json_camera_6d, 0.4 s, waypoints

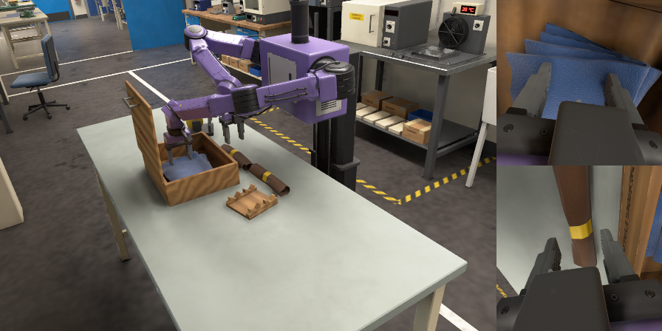R -55 -109 1582, 8 87 49, -85 31 -42, 52. L -269 -27 1575, 1 81 59, 88 -29 37, 68. Base. Camera 1644, -8 -87 -48
{"right": {"position": [-0.055, -0.109, 1.582], "rotation": [0.514, 0.383, -0.768, -0.854, 0.307, -0.419], "gripper": 0.052}, "left": {"position": [-0.269, -0.027, 1.575], "rotation": [-0.468, -0.516, 0.717, 0.884, -0.286, 0.371], "gripper": 0.068}, "base": [0.000, 0.000, 0.000]}

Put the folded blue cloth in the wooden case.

{"right": {"position": [-0.055, -0.109, 1.582], "rotation": [0.514, 0.383, -0.768, -0.854, 0.307, -0.419], "gripper": 0.052}, "left": {"position": [-0.265, -0.067, 1.537], "rotation": [-0.469, -0.512, 0.720, 0.883, -0.283, 0.374], "gripper": 0.068}, "base": [0.000, 0.000, 0.000]}
